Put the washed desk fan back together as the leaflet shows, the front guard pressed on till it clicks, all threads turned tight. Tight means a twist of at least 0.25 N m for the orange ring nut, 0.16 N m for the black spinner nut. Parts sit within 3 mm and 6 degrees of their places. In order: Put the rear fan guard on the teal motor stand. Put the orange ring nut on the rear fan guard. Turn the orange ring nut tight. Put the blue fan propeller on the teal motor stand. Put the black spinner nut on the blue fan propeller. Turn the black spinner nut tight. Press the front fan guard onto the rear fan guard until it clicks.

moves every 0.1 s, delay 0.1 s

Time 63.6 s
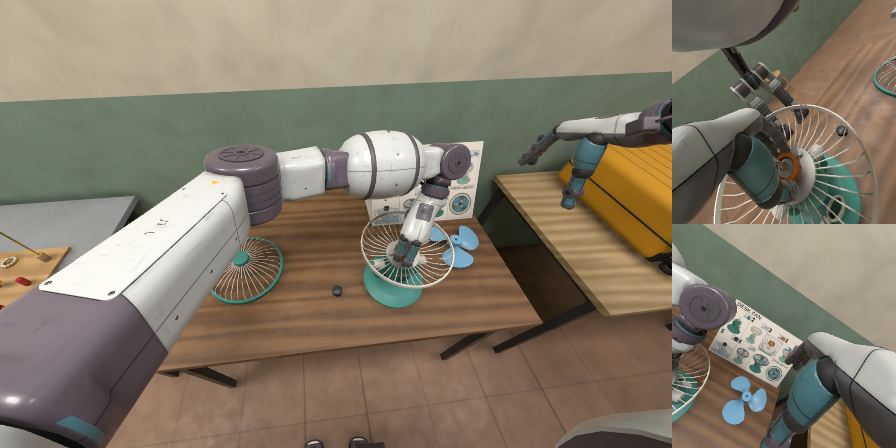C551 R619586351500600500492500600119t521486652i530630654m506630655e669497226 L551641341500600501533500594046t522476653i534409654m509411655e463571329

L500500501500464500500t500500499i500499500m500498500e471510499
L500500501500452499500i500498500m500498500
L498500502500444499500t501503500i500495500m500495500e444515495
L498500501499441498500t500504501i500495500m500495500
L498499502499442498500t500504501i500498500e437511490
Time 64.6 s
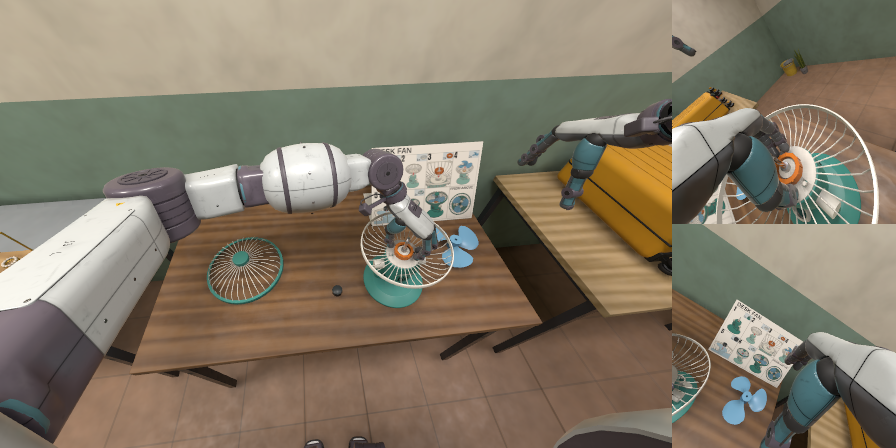C551 R619586352500600500492500600119t521486652i530630654m506630655e669497227 L551641342498600500405498532056t521480653i534404654m509404655e423578324

L499500499500460498500e478530482
L499501499501460499500
L499500500501459499500
L500499499501458499500
L500501499501457499500
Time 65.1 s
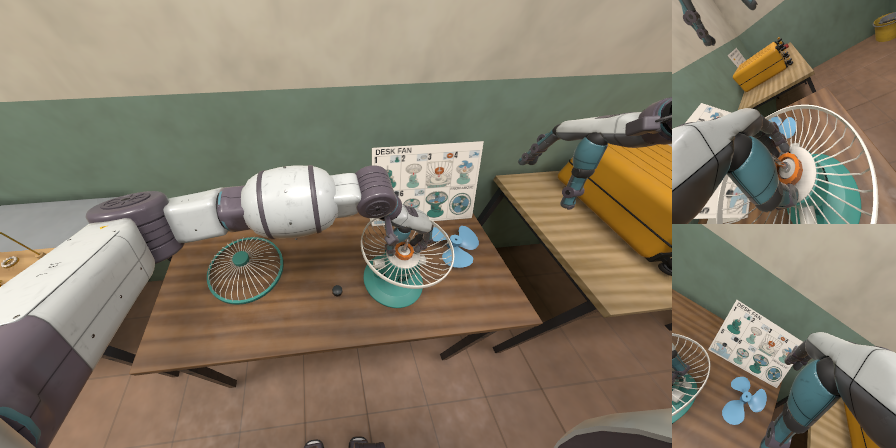C551 R619586351500600500492500600119t521486652i530630654m506630655e669497226 L551641342499600498407499463056t521480653i534404654m509404655e414586317

L500500500501453500500
L500501499501448501500
L501500499501443501500e546535491
L501500498502442501500
L501499499502446502500e558526493
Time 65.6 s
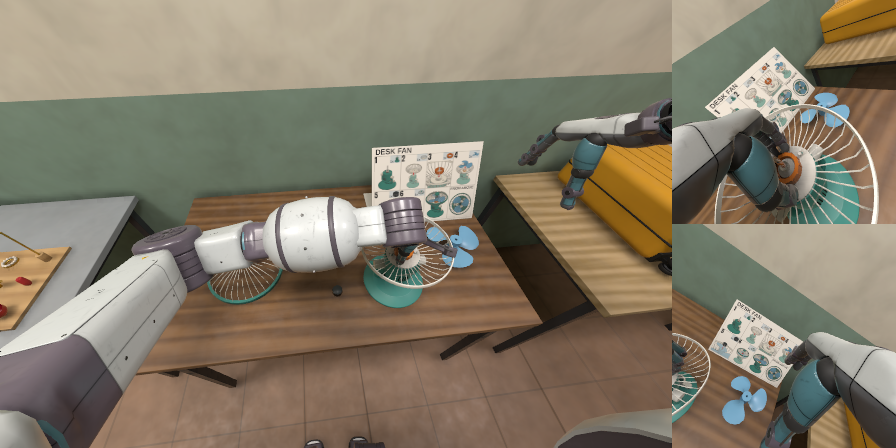C551 R619586351500600500492500600119t521486652i530630654m506630655e669497227 L551641342502600498469498405056t521480653i534404654m509404655e425604311

L501501498501452502500
L501499499501464502500e544511497
L501501499501476502500e526484514
L499500501501487502500e510473521
hold
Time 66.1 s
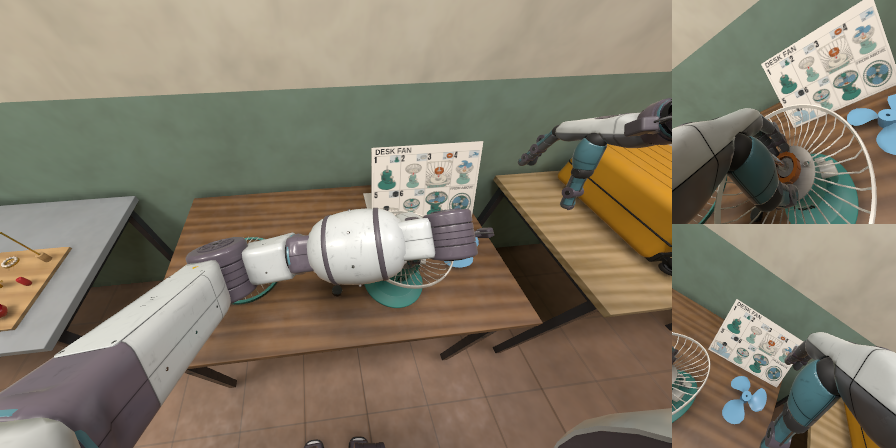C551 R619586351500600500492500600119t521486652i530630654m506630655e669497227 L551641342502600500534500406056t521480653i534404654m509404655e446607312

hold
hold
hold
hold
L500500500
hold
